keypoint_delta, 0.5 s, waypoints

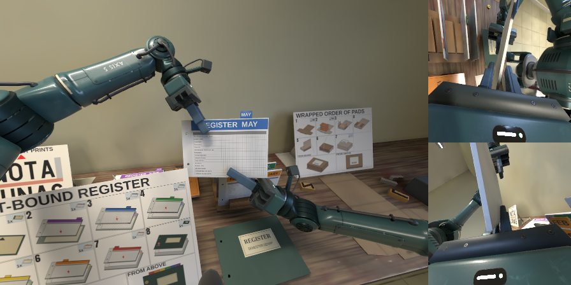R 47 263 269, -86 -42 29, 10 42 90, 5. L -23 164 324, 51 75 -41, -10 -43 -90, 24. Base. Camera 495, 0 54 84, 100 0 0

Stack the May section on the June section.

R500496502501503511500501501 L501444522501503503500501504 B500500500
